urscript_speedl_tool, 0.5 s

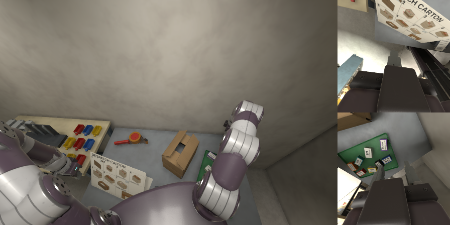R 415 766 502, 0 100 0, 57 0 82, 57. L -454 675 197, 0 100 0, 100 0 -9, 0. Base. Camera 1068, 0 73 68, 100 0 0

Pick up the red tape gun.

speedl(in_tool([0.000, -0.003, -0.002, 0.00, 0.00, 0.00]), a=5) # right
rq_move(101) # right
speedl(in_tool([-0.003, -0.001, 0.000, 0.00, 0.00, 0.00]), a=5) # left
rq_move(255) # left
set_base([-0.075, 0.224, 0.515])
